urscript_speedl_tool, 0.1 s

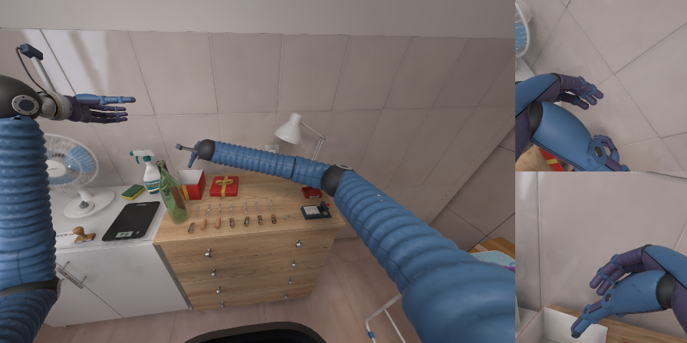R -319 430 735, -59 77 25, 4 -28 96, 49, tips 15 5 144, 23 70 142, 6 69 142, -10 68 137. L -414 135 565, 66 17 73, 73 -39 -56, 116, tips 15 27 139, 23 -111 142, 6 -111 142, -11 -112 137. Camera 603, 0 56 83, 100 -1 0

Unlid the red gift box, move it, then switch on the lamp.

speedl(in_tool([-0.002, 0.001, -0.001, 0.00, 0.00, 0.00]), a=5) # right
rq_move(173) # right
set_thumb([0.000, 0.032, -0.002]) # right
set_index([0.000, 0.000, 0.000]) # right
set_middle([0.000, 0.000, 0.000]) # right
set_ring([0.000, 0.000, 0.000]) # right
speedl(in_tool([0.000, 0.001, 0.002, 0.00, 0.00, 0.00]), a=5) # left
rq_move(0) # left
set_thumb([0.000, 0.000, 0.000]) # left
set_index([0.000, 0.000, 0.000]) # left
set_middle([0.000, 0.000, 0.000]) # left
set_ring([0.000, 0.000, 0.000]) # left
